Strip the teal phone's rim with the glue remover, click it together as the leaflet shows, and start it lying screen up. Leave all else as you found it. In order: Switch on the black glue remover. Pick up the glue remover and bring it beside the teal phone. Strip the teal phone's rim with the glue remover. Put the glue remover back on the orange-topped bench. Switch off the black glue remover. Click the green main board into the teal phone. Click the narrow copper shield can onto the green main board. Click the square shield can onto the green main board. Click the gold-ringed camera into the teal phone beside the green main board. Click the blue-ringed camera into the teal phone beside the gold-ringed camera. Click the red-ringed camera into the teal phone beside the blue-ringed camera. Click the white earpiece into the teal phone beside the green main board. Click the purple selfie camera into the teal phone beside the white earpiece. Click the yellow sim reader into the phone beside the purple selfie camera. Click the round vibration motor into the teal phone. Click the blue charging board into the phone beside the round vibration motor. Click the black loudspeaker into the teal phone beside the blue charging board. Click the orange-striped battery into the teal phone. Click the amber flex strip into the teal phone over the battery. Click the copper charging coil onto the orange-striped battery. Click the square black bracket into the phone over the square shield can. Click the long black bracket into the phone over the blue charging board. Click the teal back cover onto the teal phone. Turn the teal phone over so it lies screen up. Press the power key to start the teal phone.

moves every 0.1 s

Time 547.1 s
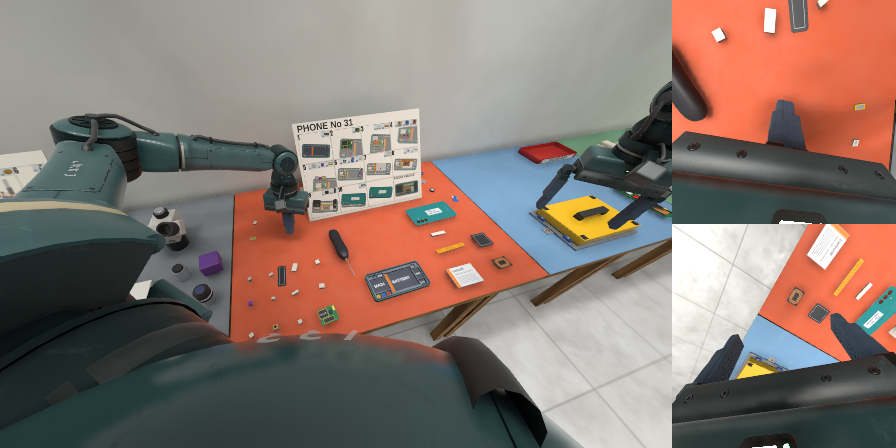C547 R623584331500600500412500548110e613534257 L467629359497598483401500517000e413547328 E528547

hold
hold
hold
hold
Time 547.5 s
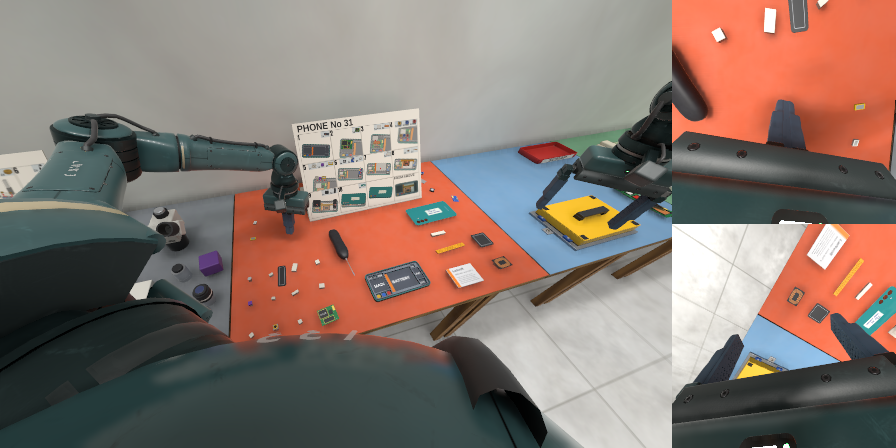C547 R623584331500600500412500548110e613534257 L467629359497598483401500517000e413547328 E528547

hold
hold
hold
hold
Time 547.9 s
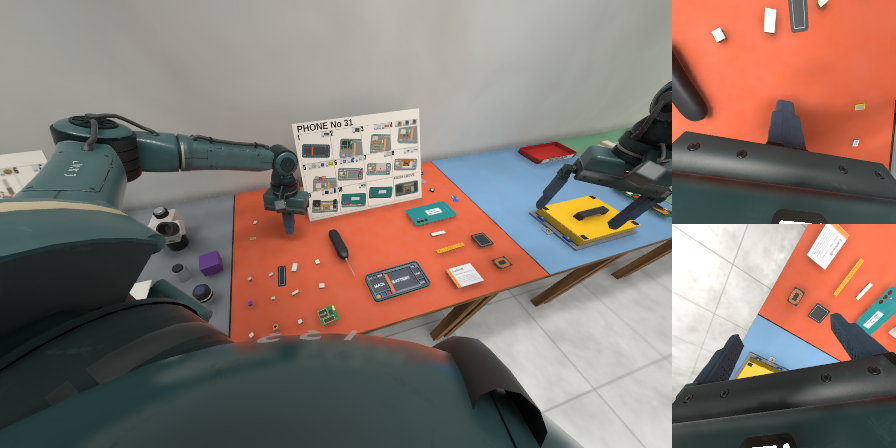C547 R623584331500600500412500548110e613534257 L467629359497598483401500517000e413547328 E528547

hold
hold
hold
hold
